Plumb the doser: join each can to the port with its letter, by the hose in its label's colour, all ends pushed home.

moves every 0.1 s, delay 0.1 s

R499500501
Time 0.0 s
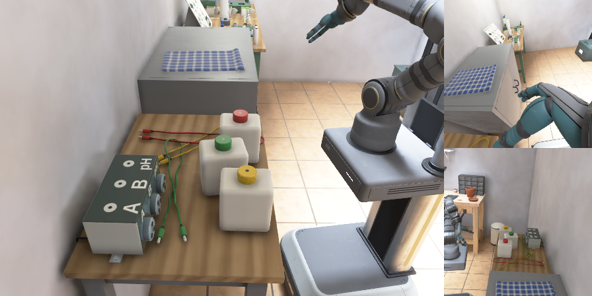C534 R567574523423564495526538589080t513490603i518589604m503590605e627553430

Rm500499500
Ri498500500m500484499
R499500500i496500500m500463488
Ri496500500m501452468
Ri497500500m502463463
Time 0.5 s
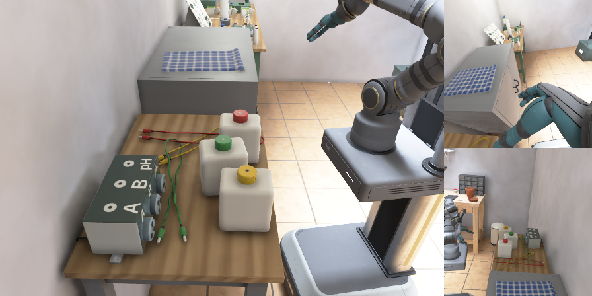C534 R567574523423564495526538589074t513490603i515589604m503563600e627553430

Rm502483472
hold
Rm500498494
Rm500500496
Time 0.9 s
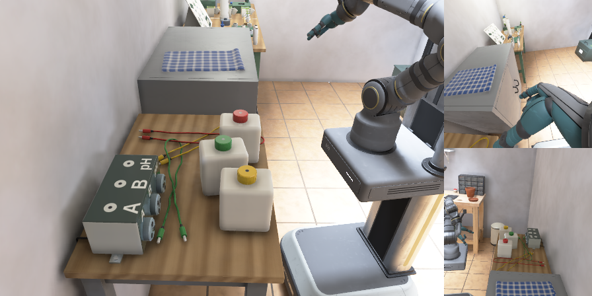C534 R567574523423564495526538589060t513490603i513589604m505537566e627553430

R498501498500498500500t500506501i500495501
R497502495499495499500t500509500i499490498
R495504489499490499500t500512495i500488494m500500499
R492506483498485498500t500513489i500487487e510500504
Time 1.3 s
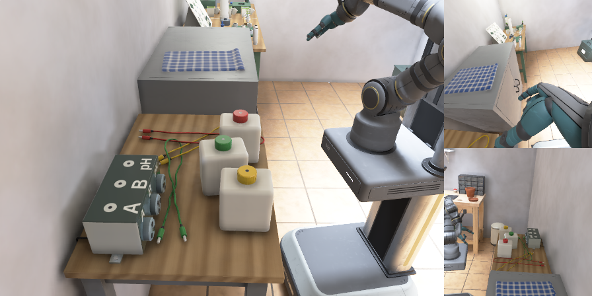C534 R566574522424564492523538590049t513496604i513580604m505537563e628553430

R491508478498481498500t500511487i500489488e510500504
R489509476498479498500t500511491i500490493e505499503
R489510475498478498500t501511495i501490498e501499502
R489510474497478498500t501510498i502489500e499498502
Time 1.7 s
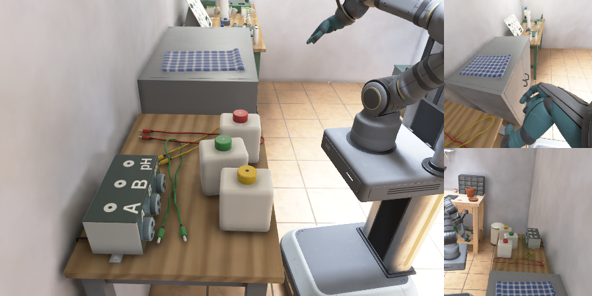C534 R563577513429566474502539592028t513511592i513566592m505537562e631553431

R489510474497478498500t501511499i501495500e497497503
R488509474497477498500i501495500e498495505
R488510474498477498500t499499499i500497498e495494505
R488510474498477498500t500507497i502487494m500500498e496494506
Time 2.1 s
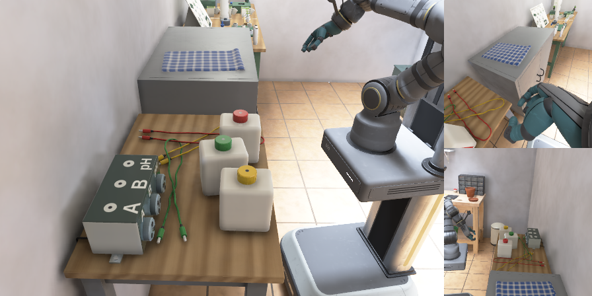C534 R560581503441566453478543588012t514522591i515558592m505537562e631553432

R488510474497478498500t500498500i500499500m499500500e496493507
R488510473497478498500t501501501m500500501e494493507
R488509473497478498500t501502500i500499501m500500501e493493508
R488509474498478498500t501512495i502488494m500500498e493492508
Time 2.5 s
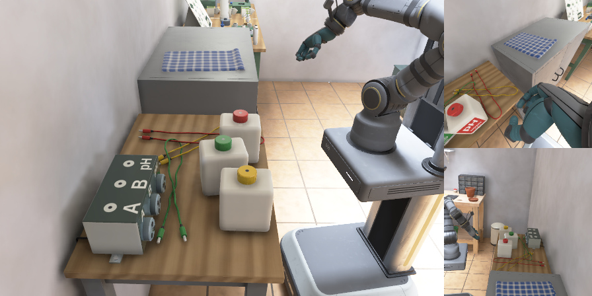C534 R556585492458566437456546577010t514523590i515554591m505537562e629550434

R489509476498480498500t500502499i500498499m500500499e493493509
R490507480498483498500t500497501i499506502m500500501e494493508
R493505486498488499500e496495506
Rt500496502m500500501
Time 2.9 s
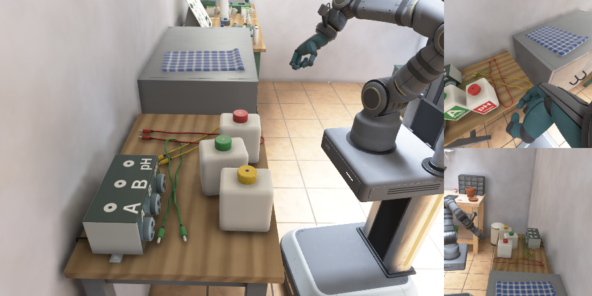C534 R553588484476565428440549564006t515526589i515552590m505536562e627548437

hold
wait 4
R498500501
hold
hold
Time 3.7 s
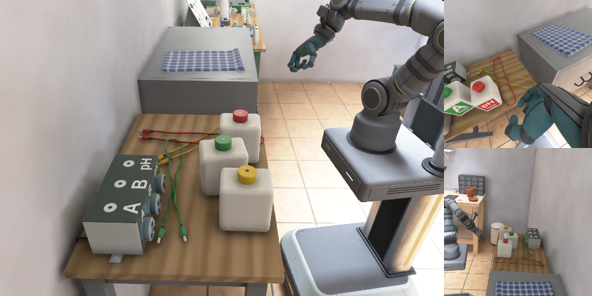C534 R553588483478564427438549561010t515524590i515556591m505536562e626547438

R499500501
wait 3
R499495501e500495500
R499487501e500487500
R499477501e500479500
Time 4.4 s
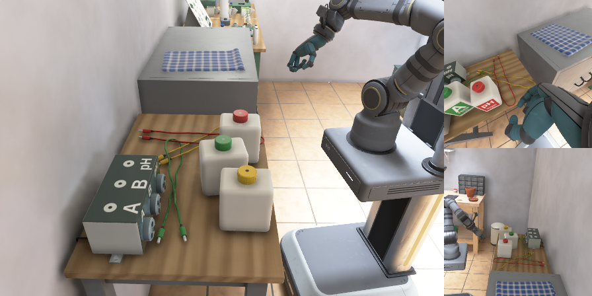C534 R553588483478564427438549561010t515524590i515556591m505536562e626547438

R499471500e501475500
R499470500e501474500
R499471500e501474500
R499473501e500474500
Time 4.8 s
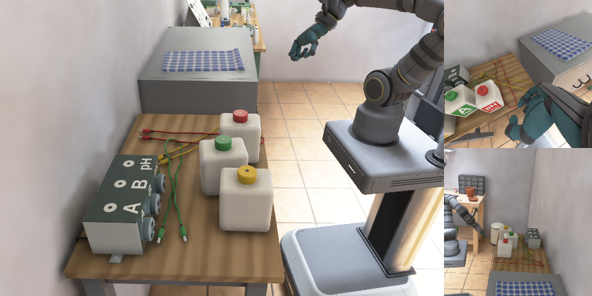C534 R552578483478564427438549561010t515524590i515556591m505536562e626539438

R499477501e500475500
R499483501e500476500
hold
hold
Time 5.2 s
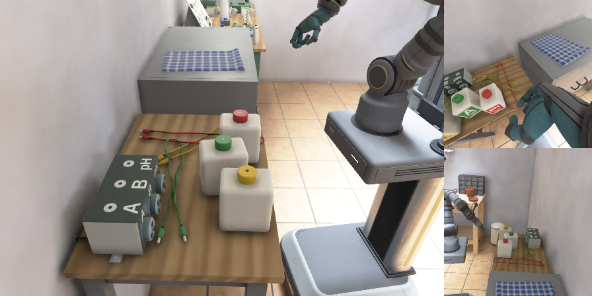C534 R552570483478564427438549561010t515524590i515556591m505536562e626529438

hold
hold
hold
hold
Re497501497
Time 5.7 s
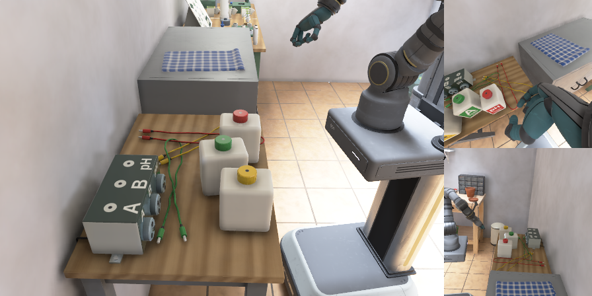C534 R552569483478564427438549561010t515524590i515556591m505536562e626528438

Re492502494
hold
hold
hold
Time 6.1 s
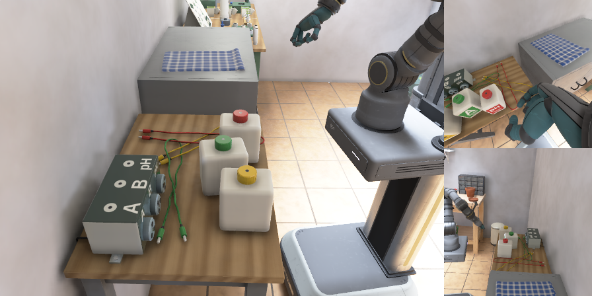C534 R552569483478564427438549561010t515524590i515556591m505536562e624528437

hold
B504503500
B513511500
R498500499 B526521500
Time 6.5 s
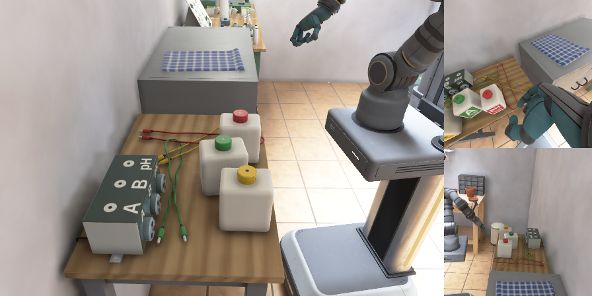C534 R552569482478564426438549561010t515524590i515556591m505536562e624528437

B536530500
B542535500
B541535500
B536530500
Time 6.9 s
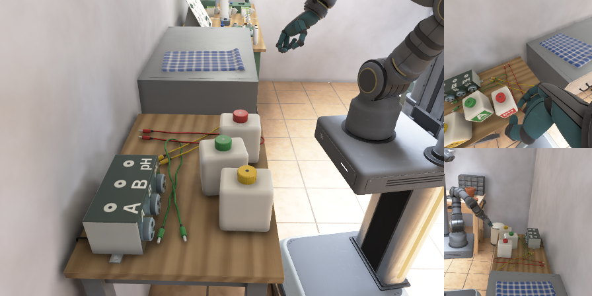C534 R538569467478564427438549561010t515524590i515556591m505536562e612528424

B526522500
B514512500
hold
hold
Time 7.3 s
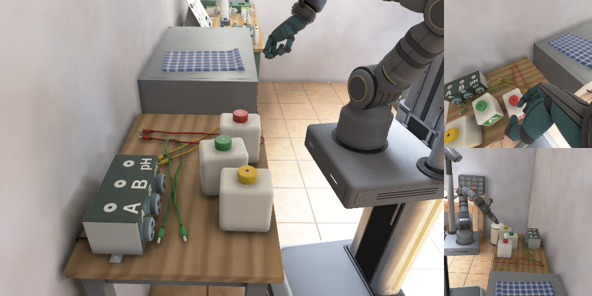C534 R530569457479565427438549561010t515524590i515556591m505536562e602528412

hold
hold
hold
hold
